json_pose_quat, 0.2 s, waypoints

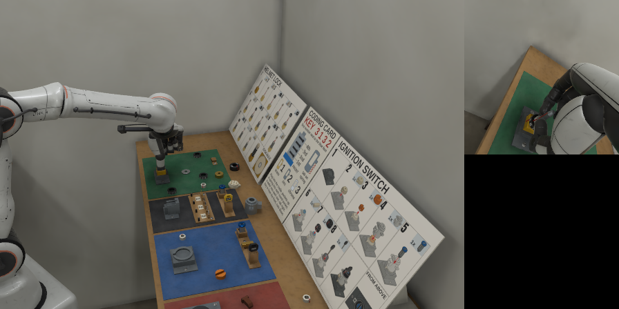R 613 11 49, 3 3 -100, 68 73 4, 0, tips 25 52 153, 26 82 155, 9 62 97, -14 58 86, -31 57 78. Base. Camera -207 -997 800, 66 57 -49, 64 -76 -1
{"arm": {"position": [0.613, 0.011, 0.049], "rotation": [0.007, 0.365, 0.931, 0.018], "gripper": 0.000, "thumb": [0.025, 0.052, 0.153], "index": [0.026, 0.082, 0.155], "middle": [0.009, 0.062, 0.097], "ring": [-0.014, 0.058, 0.086], "little": [-0.031, 0.057, 0.078]}, "base": [0.000, 0.000, 0.000]}

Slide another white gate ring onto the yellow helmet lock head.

{"arm": {"position": [0.612, 0.011, 0.045], "rotation": [0.004, 0.368, 0.930, 0.014], "gripper": 0.006, "thumb": [0.024, 0.045, 0.154], "index": [0.025, 0.088, 0.156], "middle": [0.009, 0.061, 0.100], "ring": [-0.014, 0.058, 0.089], "little": [-0.030, 0.056, 0.081]}}
